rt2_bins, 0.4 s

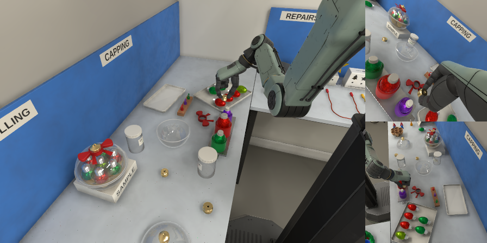R 306 -424 153, 1 0 -100, 99 17 1, 8, tips 21 37 148, 22 74 150, 8 54 76, -14 52 68. Base. Camera 275 452 713, 20 -74 -64, -97 -25 -1

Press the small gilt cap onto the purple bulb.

0 114 123 121 128 128 128 255 128 128 128 128 128 128 128 128 128 128 128 128 128 128 128
